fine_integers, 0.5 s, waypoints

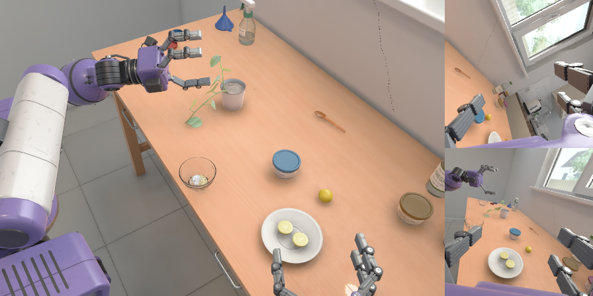R 569 -340 222, 49 87 -8, 87 -49 10, 128. L 634 159 289, 85 -51 13, -24 -15 96, 128. Camera 269 -508 818, 35 57 -74, 85 -52 0
56932,-34048,22189,-16304,-10629,-15908,12796,63449,15946,28947,14092,5837,10426,12798

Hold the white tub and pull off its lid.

63381,-27458,14682,-18194,-11470,-17209,12796,66110,9027,24755,16087,10883,4933,12800
